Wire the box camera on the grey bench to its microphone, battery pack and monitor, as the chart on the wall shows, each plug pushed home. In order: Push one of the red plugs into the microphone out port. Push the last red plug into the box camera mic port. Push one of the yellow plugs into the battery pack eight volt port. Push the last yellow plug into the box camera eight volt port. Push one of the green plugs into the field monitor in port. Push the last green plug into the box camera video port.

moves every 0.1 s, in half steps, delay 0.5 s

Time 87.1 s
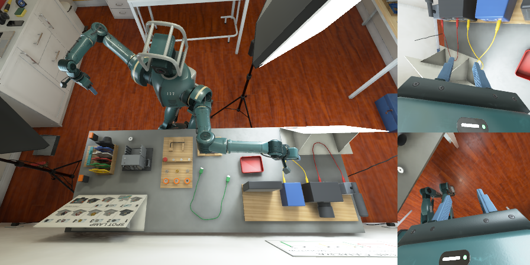C566 R322728425500600501417499556059e345683494 L607730312567575497426566514045e498698324

hold
hold
hold
hold
hold
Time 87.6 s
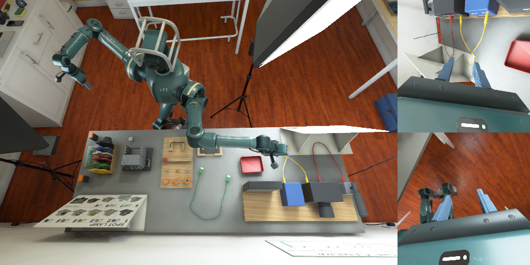C566 R314728433500600501418499557059e336683503 L597730316567574496427566515045e487698331

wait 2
L501496504503500497500
L503490512510500491500e494500500
L507484517515502487500e488496502
L508476521520502484500e485500500
L509468524525504478500e480504497
L507460525531506472500e474508497
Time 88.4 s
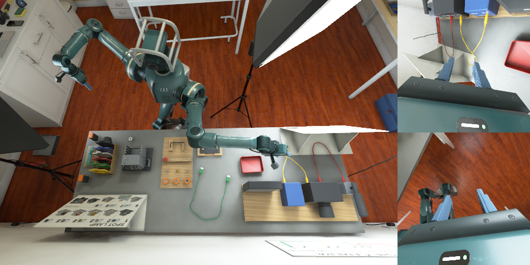C566 R314728432500600501418499557059e336683503 L597730316567575496427566515045e487698331

L505450525536506468500e472508498
L504440520542510467500e469504501
L502432512546514465500e467504501
L495428504551516462500e463508501
L486424489555520461500e461512501
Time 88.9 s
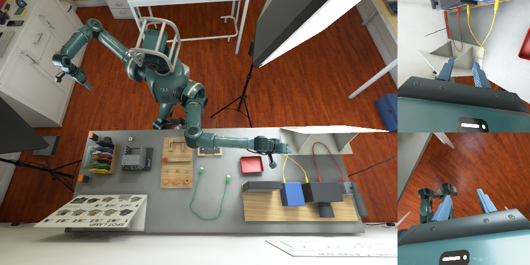C566 R314728432500600501418499557059e336683503 L599725321576565506436572527045e483698331

L480424475559526461500e459512502
L472426460564530462500e457516502
L462438442566532464500e456514505
L454454428569536467500e456514507
L444472418571540471500
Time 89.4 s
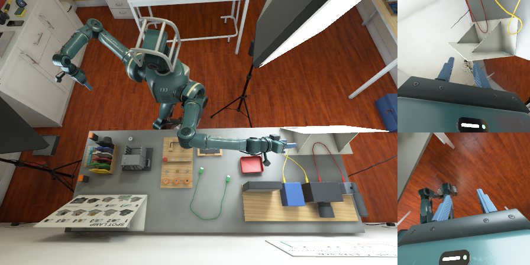C566 R314728432500600501418499557059e336683503 L600708325593533516465570563045e475699331

L437494414572540475500
L431518414573542480500e456514513
L426540420573542487500e458518513
L425562429572540491500e460520512
L424578441572538495500e462516513
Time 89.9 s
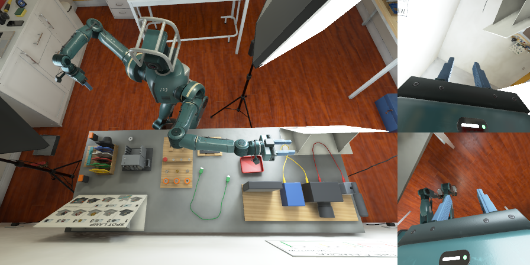C566 R314728432500600501418499557059e336683503 L591691313600495495506524597045e463702332

L423590458571538500500e463516515
L426596476566534503500e465512517
L431598491562530506500e469512515
L435596507559526508500e474506516
L441590518555522509500e474506516
